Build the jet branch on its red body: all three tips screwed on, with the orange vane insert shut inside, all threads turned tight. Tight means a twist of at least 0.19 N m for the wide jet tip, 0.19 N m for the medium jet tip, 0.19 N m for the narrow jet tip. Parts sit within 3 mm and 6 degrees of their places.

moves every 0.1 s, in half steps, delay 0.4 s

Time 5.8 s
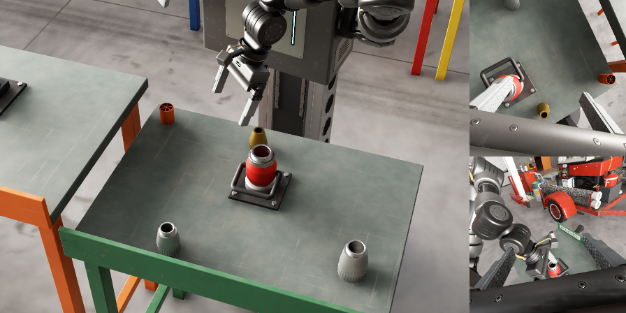C544 R478691569563532429425501434110e385703629 L498758556468594485449497586110e569666540

hold
hold
Le499512488
Le496530472
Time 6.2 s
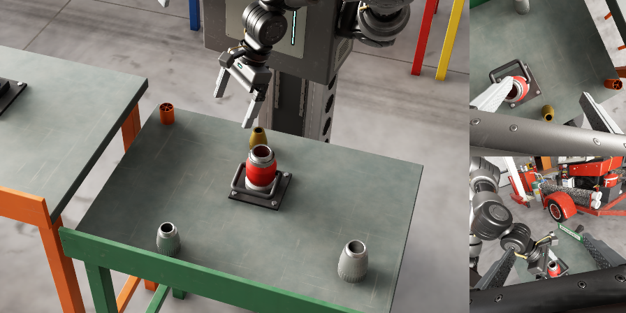C544 R478691569563532429425501434110e385703629 L499757554470593481447500585110e569665542

Le493544460
Le491548459
R494498502 L495504505500502500460e483542468
R480498510 L485512519500506500460e468528484
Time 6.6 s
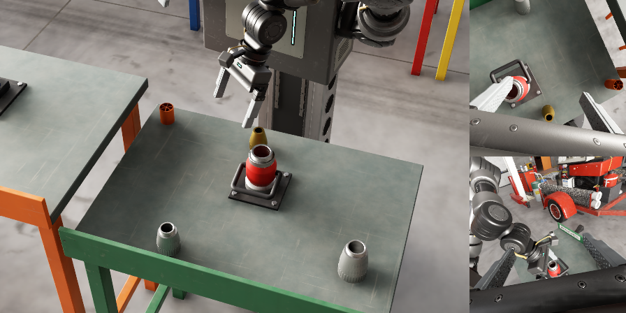C544 R478691569563532429425501434110e385703629 L499757554470593481447500585110e569668539

R457496518 L467526538500512500460e444516501
R431494530 L445540561500520500469
R413490537 L429552578500524500500
R407492539 L424558586500526500500
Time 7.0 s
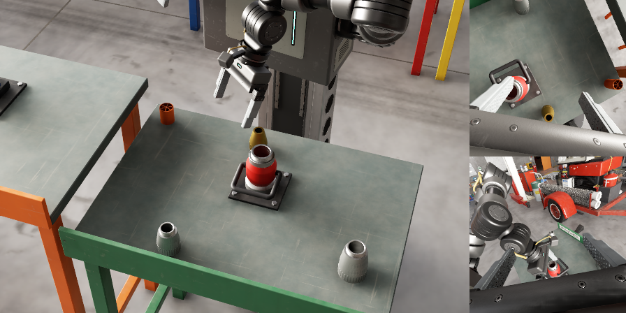C544 R477691569563532429425501434110e385704631 L498758555469593482449500586093e565676533

R418492533 L425560588499528502500
R441494525 L425558588499528504500
R465496514 L425558588499528504500
R485498506 L425558588501528502500
